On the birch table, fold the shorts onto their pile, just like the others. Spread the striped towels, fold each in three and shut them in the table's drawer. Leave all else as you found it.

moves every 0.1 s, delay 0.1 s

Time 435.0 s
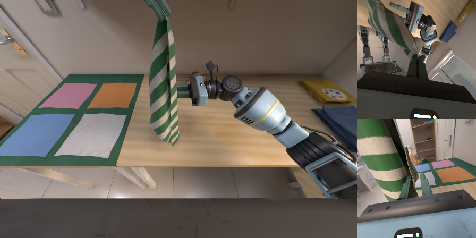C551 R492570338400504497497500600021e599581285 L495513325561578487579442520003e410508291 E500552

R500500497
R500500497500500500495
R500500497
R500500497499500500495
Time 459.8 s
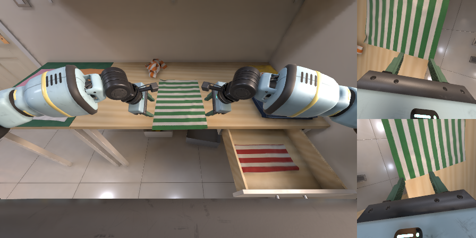C551 R535600348472587541500457590064e616548287 L471599348527587541500543410064e390549287 E500552

hold
hold
hold
hold
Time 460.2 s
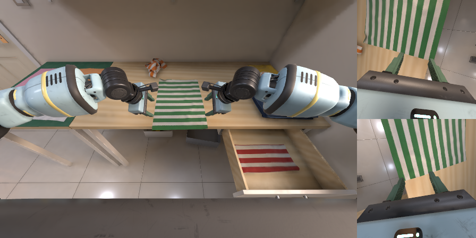C551 R535600348472587541500458591064e616548286 L470599348527587541500543409064e390549287 E500552

hold
hold
R499502493503501499500 L500502493503499501500
R498506486507502498500 L500505484507498502500
R497510479510503496500 L500509477510497504500
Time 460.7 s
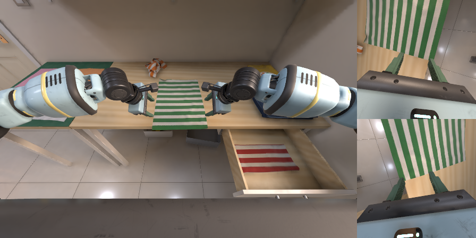C552 R535601347473587542500456590064e616548286 L471599347527587543500544410064e389549286 E500552

R496512476511504495500 L500511475512496505500
R497514478512504495500 L500513476512496505500
R497515481513503495500 L500514478512496505500
R498515484513504495500 L501515482513496505500
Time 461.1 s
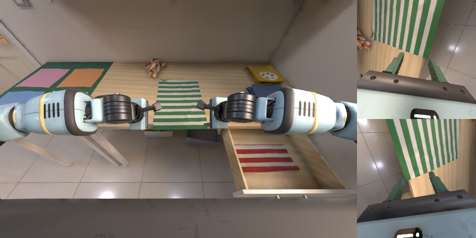C551 R533606338481580557501442581064e617553285 L471604337518580558501559419064e387554284 E500552

R499516488513504495500 L500515487513496505500
R499517493513503495500 L499516493513496504500
R500517498514503496497 L500517498514497503497
R500518501514502498500e491520499 L500518501514498502500e508519499
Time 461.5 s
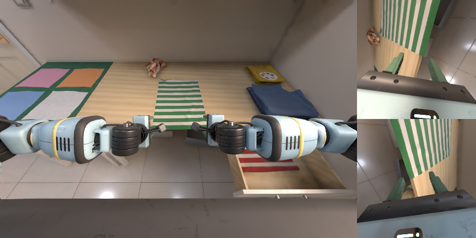C551 R532614332491566575500425566063e612564285 L471612330508566575501575434064e391565284 E500552

R500519503514501499500e493520497 L500519502515499501500
R500521503515500500500e494522495 L500520502515500500500
R500521503515500500500 L500521502514500500500
R500518502512500500500 L500518502512501500500
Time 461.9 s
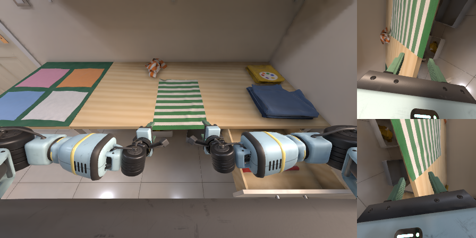C551 R532621332493550586500414550061e610571284 L470620331506550586501586450061e393572283 E500552

R500514502509500500500 L500514501509501500500
R500508501505500500500 L500508500505500500500
hold
hold
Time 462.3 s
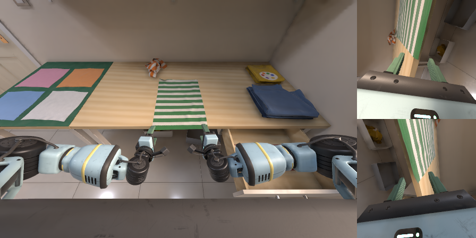C551 R532627333493538592500407538061e608578282 L471626331507538592500593462061e395578280 E500552

hold
hold
L500499501
L500499502
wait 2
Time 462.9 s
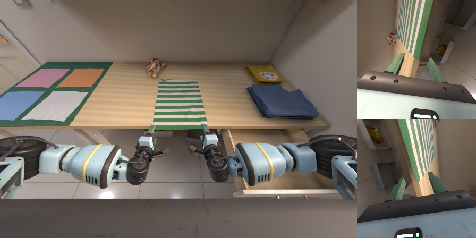C551 R532627333493538592500407538061e608578282 L471626332507538592500593462061e395578281 E500552

hold
R501501503501500500500 L500502503501500500500
R501503506 L501503506
R502505509502500500500 L501504509502500500500
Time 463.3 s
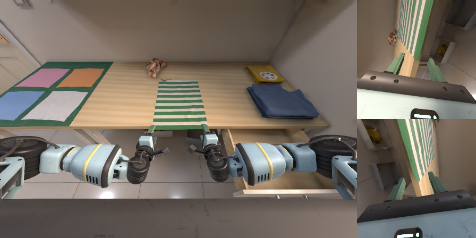C551 R533628334493537593500407537061e608578282 L471626333507537593500593463061e395578281 E500552

R502505512 L501504511502500500500
R502504512501500500500 L501504513502500500500
R501501513501500500500 L501502513e504497504
R501500514501500500500 L500501513e504495505
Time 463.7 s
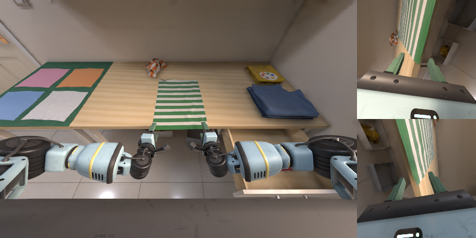C551 R533630339493535593500406535061e607578282 L471628338507534594500594466061e397579281 E500552

R500500513 L500500513
R500501510 L500501511
R500500508e498496504 L500500508
R500500505 L500500504
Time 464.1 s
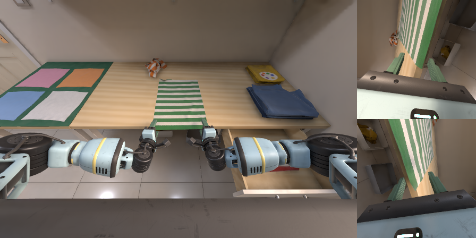C551 R533630344493534594500406534061e606578283 L471628343507534594500594466061e398578283 E500552

hold
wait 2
R500500499500500500487 L500500499500500500487
R500500498500500500475 L500500499500500500475
R500500498 L500500498
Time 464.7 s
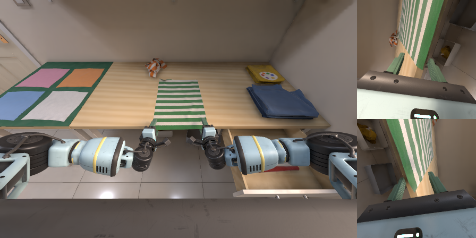C551 R533630345493534594500406534060e606577284 L471628344507534594500594466056e398578283 E500552

R500499498500500500479 L500499498500500500483
hold
R500498500500500500488 L500499499500500500488
R500500499 L500500498
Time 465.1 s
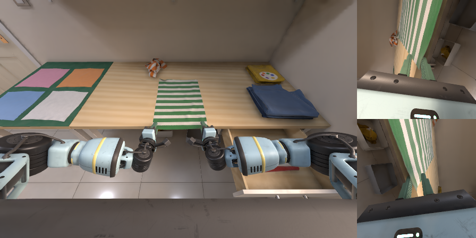C551 R533630344493534594500406535025e606577284 L471628343507534594500594466025e398578283 E500552

R500497500501500500488 L500500498500500500488
L500500498
R500500498
L500500499
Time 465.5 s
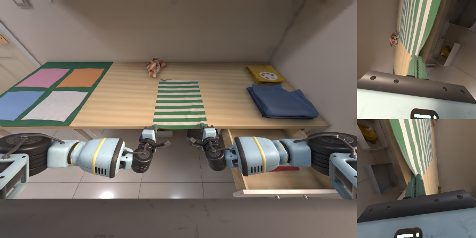C551 R533629343493534594500406534002e606577284 L471628342507534594500594466002e398578283 E500552

hold
hold
hold
R501497498497500500500 L500496497497500500500
R500493495494500500500 L500493494494500500500
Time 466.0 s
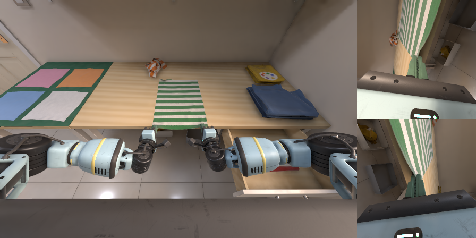C551 R533629343493534594500406534002e606577284 L471628342507534594500594466002e398578283 E500552

R500488491492500500500 L500489491492500500500
R500487489490500500500 L499487489490500500500
R500486488489500500500 L500486488489500501500
R500485488488500500500 L500485488489500501500e495483505
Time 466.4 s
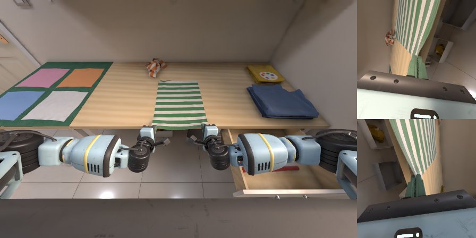C551 R533625340493545589500411545002e609573284 L471623338507545589501589455002e395574283 E500552

R500485488489500500500 L500485488489500500500e495482505
R500485488490500500500e504482504 L500484488489500500500
R500485488490500500500 L500485488490500500500
R500484488490500500500 L500485489491500500500
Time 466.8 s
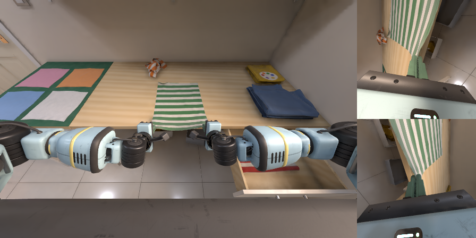C551 R533617334493560579500420561002e612564286 L471615332507561579500579439002e392565285 E500552

R500484488490500500500 L499485489490500500500
R500484488491500500500 L500484489490500500500
R500485488491500499500 L500484488490500500500
R500485488490500500500 L500485488491500500500
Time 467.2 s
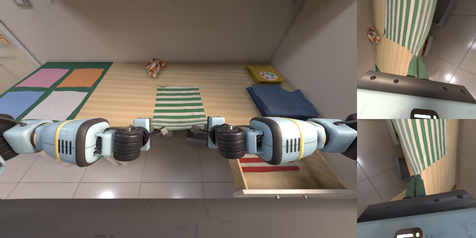C551 R533611329493570571500429570002e613559286 L471609328507570571500571430002e391561286 E500552

R500485487490500500500 L500485488491500501500
R500485487491500500500 L500485487490500501500
R500485487491500500500 L500484487490500500500
R500486487491500500500 L500485487491500500500
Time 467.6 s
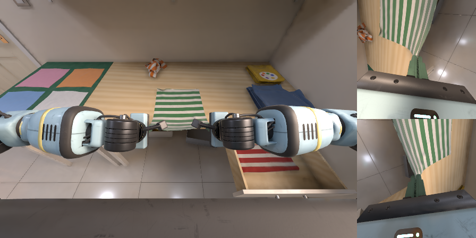C551 R533604323493579560500440580002e614554287 L471603322507580560500560420002e391555287 E500552

R500488489492500500500e500486502 L500488489493500500500
R500491492494500500500 L500491492494500500500
R500495495
R500499499499500500500 L500499499
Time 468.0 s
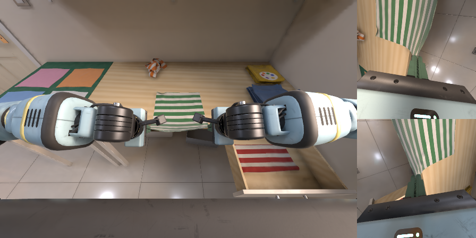C551 R533599319493586551500449586002e614548287 L471597317507586551500551414002e391551287 E500552

hold
L500500500
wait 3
R500500501
hold
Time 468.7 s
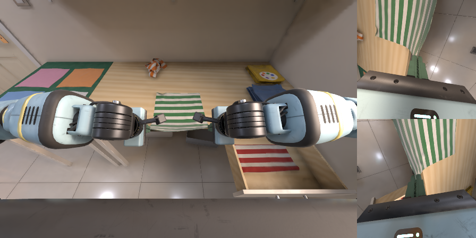C551 R533598318493586550500450586002e614548287 L471597317507586550500550414002e391551287 E500552

hold
hold
hold
R500499504498500500500 L500499504498500500500e501494501
R499498509497500500500 L500498510497500500500
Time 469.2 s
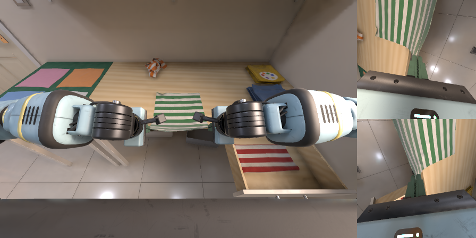C551 R533598319493587549500451587002e614548288 L471597317507587549500549413002e391550288 E500552

R499498514496500500500 L499498515496500500500
R499498517495500500500 L499499517495500500500
R499498517495500500500 L499499518495500500500
R499499517495500500500 L500499518495500500500
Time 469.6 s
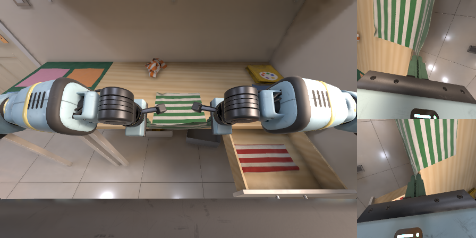C551 R533597325493590544500456590002e613547288 L471596324507590544500544410002e391549288 E500552

R499500518496500500500 L500500518496500500500
R499501518496500500500 L500501518496500500500
R499503518495500500500 L499503519495499500500
R500504518495500500500 L499504519495500500500
